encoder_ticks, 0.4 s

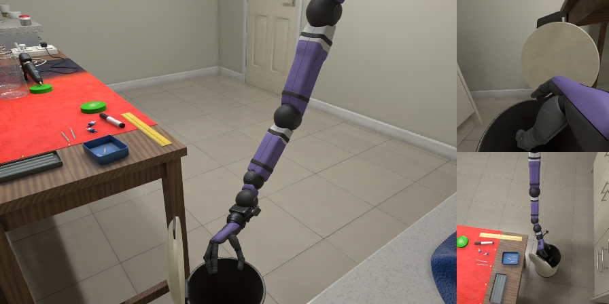R joints -9 19 33 -16 14 41, 552 206 416, 32 69 -65, 95 -24 21, 74, tips 15 3 122, 21 89 123, 4 95 123, -13 91 120, -28 89 104. Torso joints 41. Camera 958 783 1187, -51 -72 -47, -81 58 0
1945,2263,2420,1863,2206,2518,74,15,3,122,21,89,123,4,95,123,-13,91,120,-28,89,104,41

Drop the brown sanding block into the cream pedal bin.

1948,2223,2500,1863,2167,2529,92,15,-9,122,21,104,119,4,104,123,-13,105,120,-28,100,99,41
